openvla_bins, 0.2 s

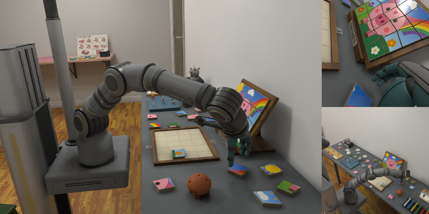R 215 140 689, 4 94 34, 71 -27 66, 60, tips 13 3 104, 20 76 105, 6 76 105. Base. Camera 420, -5 -94 -33

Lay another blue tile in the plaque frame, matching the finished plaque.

128 128 127 128 130 129 193 128 128 128 128 128 128 128 128 128 128 128 128
